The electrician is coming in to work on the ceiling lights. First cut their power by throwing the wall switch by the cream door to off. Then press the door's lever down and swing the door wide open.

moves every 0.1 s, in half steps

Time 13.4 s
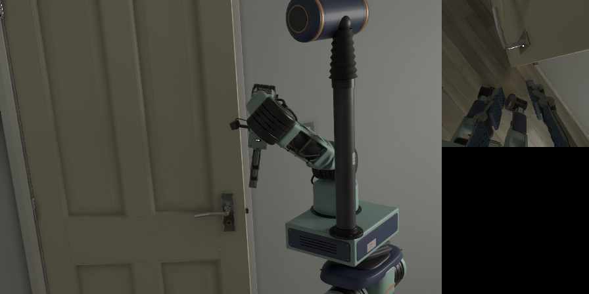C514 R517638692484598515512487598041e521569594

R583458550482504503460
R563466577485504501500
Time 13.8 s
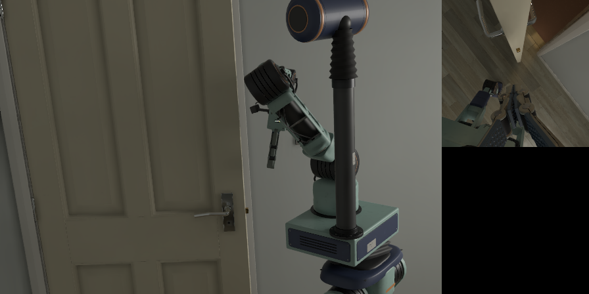C514 R531631706482598503515500599000e522550620

R507486610494506502500e535440622
R487490597491506505500e542450617
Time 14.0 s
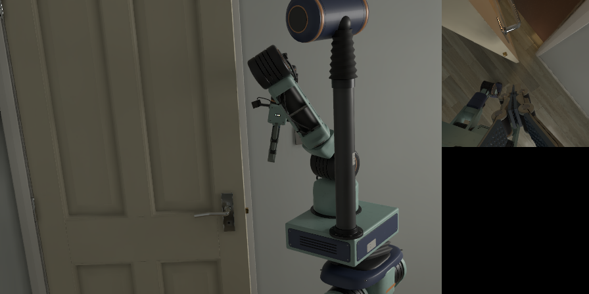C514 R532630718481598500517503599000e527543634

R471496581487508511500
R452502554482510520500
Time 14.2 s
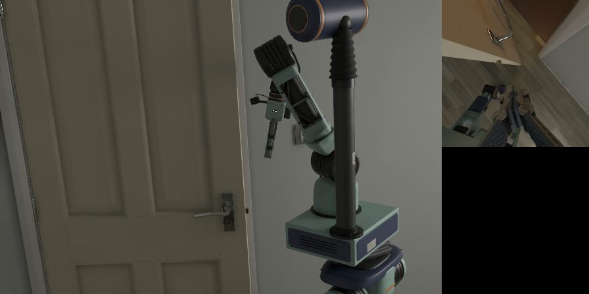C514 R529629727477597495519509598000e532538646

R438502529479510525500
R430504513478510527500
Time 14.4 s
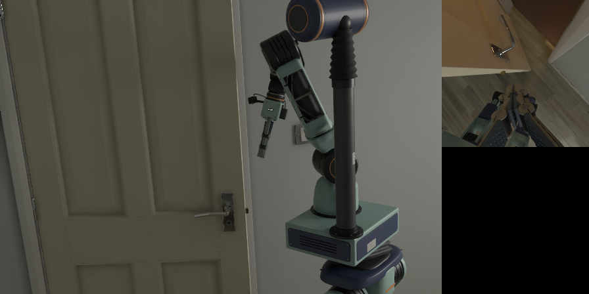C514 R523630730468594488521520596000e536536655

R427506504476510528500
R427508499474510529500
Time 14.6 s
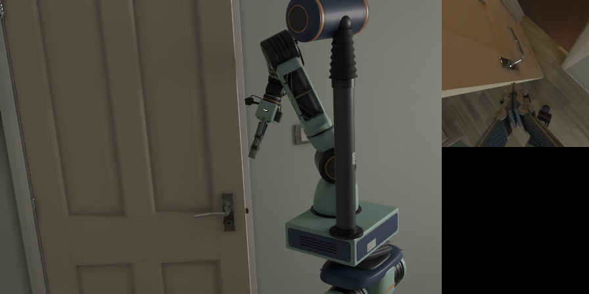C514 R515630730459589481522530593000e536537662

R429508499474508529500
R435506499478508526500
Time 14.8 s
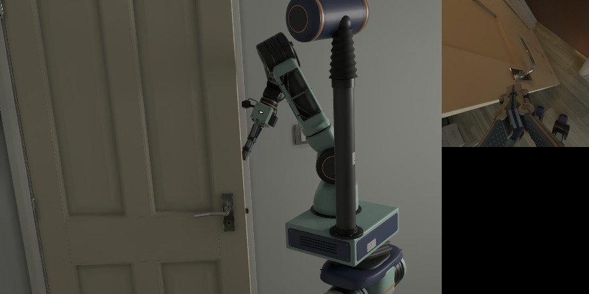C514 R508631730449582474521542588000e533539668

R444506493481508522500
R460504479485504516500
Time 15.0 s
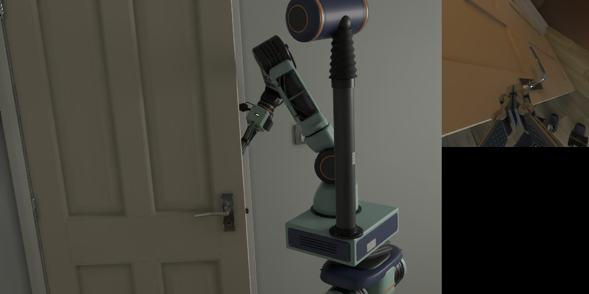C514 R502632730442575469520550584000e531541672

R478504463488502509500e498500494
R488502451491498504500e505494479
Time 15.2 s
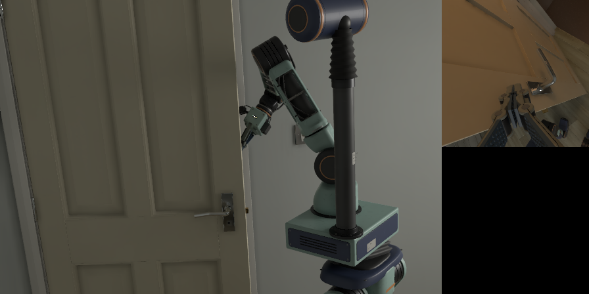C514 R499632727440572467519553582000e531541672

R492500445492496501500e510490475
R490500423484490497500
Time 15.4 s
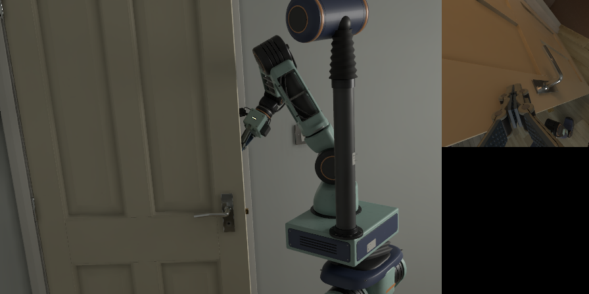C514 R498632721439571463518557580000e532540670

R487500402480488497500
R482500389475486496500
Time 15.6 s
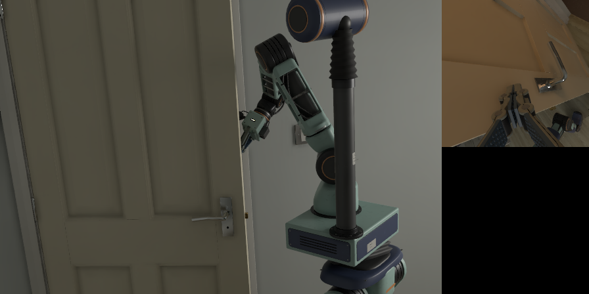C514 R497632714441569458516561578000e533539667

R479502388475486496500
R476502391477484496500e504494471
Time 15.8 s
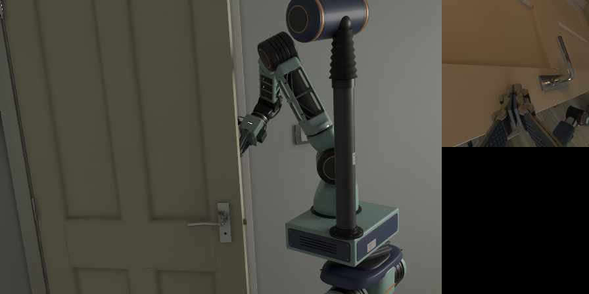C514 R495633698445564447512569571000e535537663

R474502390479484495500e501494470
R470500392482486496500e506494470
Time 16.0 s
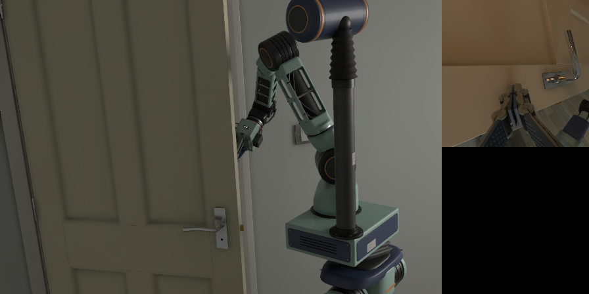C514 R492633687450561439509574566000e535537660

R468500390482486496500
R463502396486488497500
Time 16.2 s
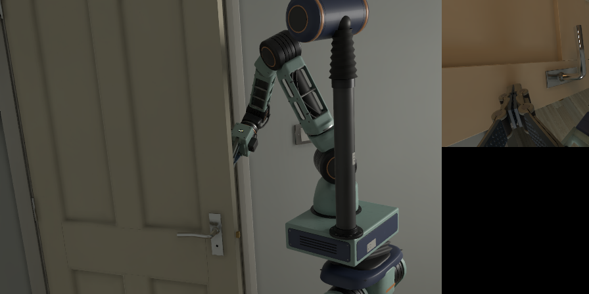C514 R488633675454557432507578562000e536536657

R458502398487488499500
R455500397489488498500
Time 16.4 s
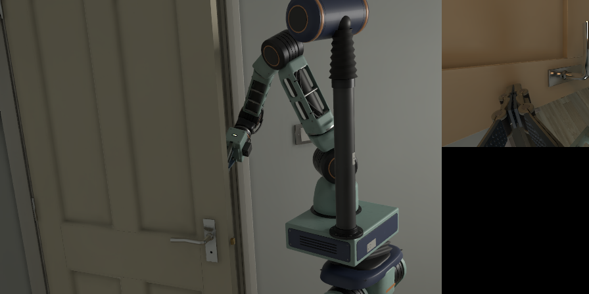C514 R484633664457554428505581558000e537536654

R453500396490488497500e494502468
R449500399494490500500e491504465
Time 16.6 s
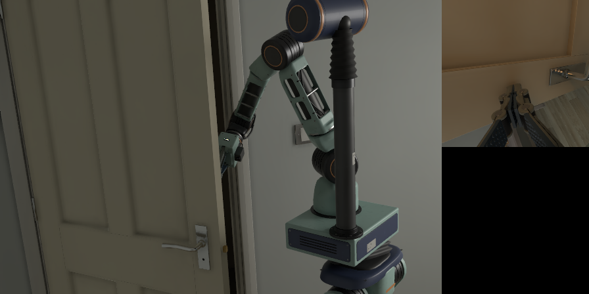C514 R479633652462552424503583555000e537536650

R445500405496490501500
R440500407496490501500
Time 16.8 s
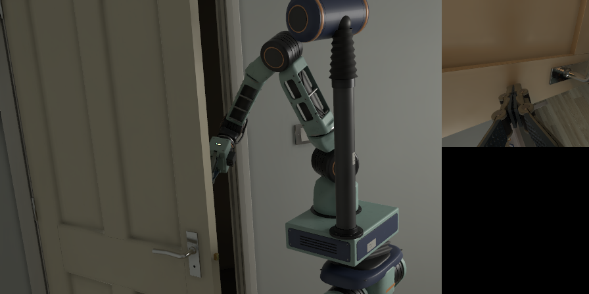C514 R473633641465551421501584554000e536536647

R438500408498492501500
R435500411501492502500
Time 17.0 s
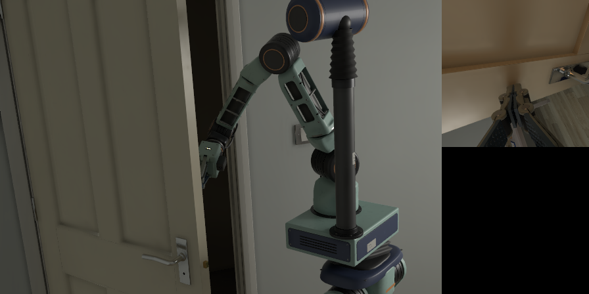C514 R466633631468550420499585553000e534537643

R434498414501492504500e479514461
R428498416504494505500e478518457
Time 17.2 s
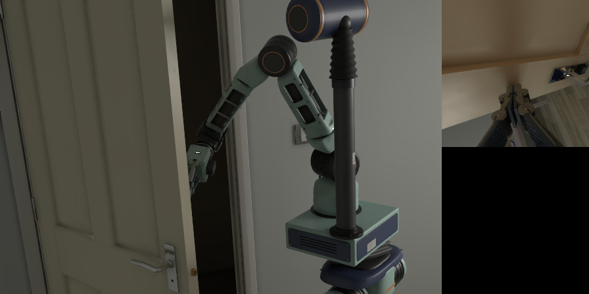C514 R459633622470550419496584554000e532539639

R425500415505494507500
R422500418507494508500
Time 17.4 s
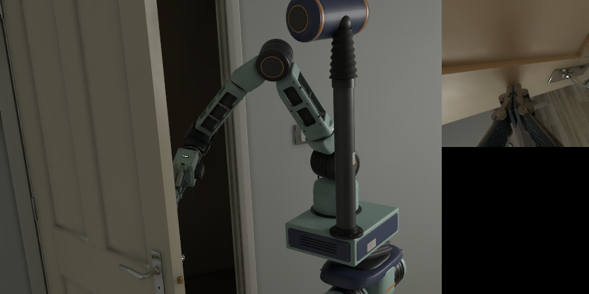C514 R451633612472551419493583555000e529541635

R423500426509496507500
R423498431510496509500e477524462
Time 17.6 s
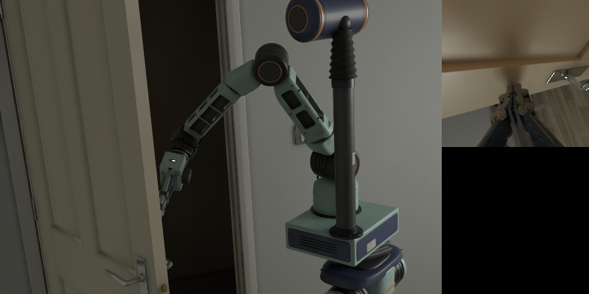C514 R442633604472553420490581558000e526543631

R422498433511496511500e475528460
R420500436511496511500e473530463
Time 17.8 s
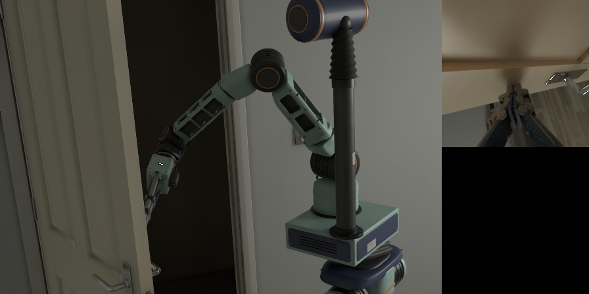C514 R434633597472556422486578561000e523547627

R421500438512498510500e474532465
R423498443513498512500e475532467
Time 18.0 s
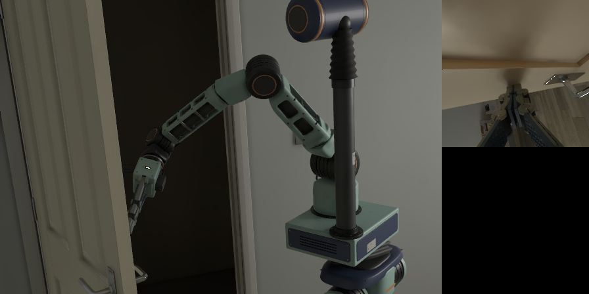C514 R426633590472558424482575564000e520550623

R425498449514500514500e475532469
R424500456514500514500e474534471
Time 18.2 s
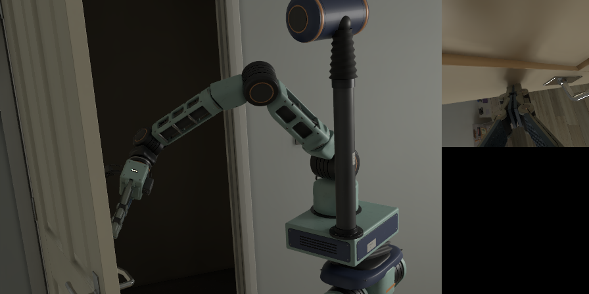C514 R418633584470561426478571567000e517554620

R427500459514500514500e473538474
R431498464512500515500e474536478
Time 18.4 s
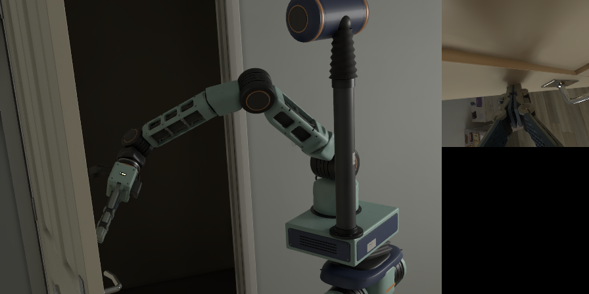C514 R410633579468563429474566570000e514558617

R439500469511500513500
R441500475513502512500
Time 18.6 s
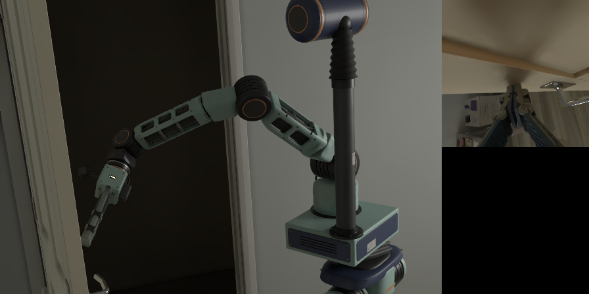C514 R403633575465564432471562573000e511562615

R442500477513502512500
R449500477511500513500
